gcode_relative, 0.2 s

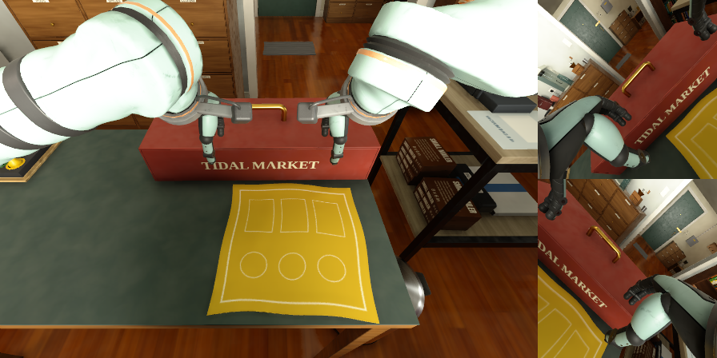R 575 -102 142, 2 0 -100, 100 0 2, 53, tips 13 7 104, 18 72 105, 3 72 105. L 577 88 142, 2 0 -100, -100 0 -2, 52, tips 12 -7 104, 18 -72 106, 3 -72 105. Base. Head 0 28. Camera 267 -2 402, 66 0 -75, 0 -100 0

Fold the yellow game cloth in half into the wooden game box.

T2 G91 G1 X0.0 Y0.0 Z0.0 A0.0 B0.0 C0.0 S52.7
M100 (base) 0.0 -21.0 0.0
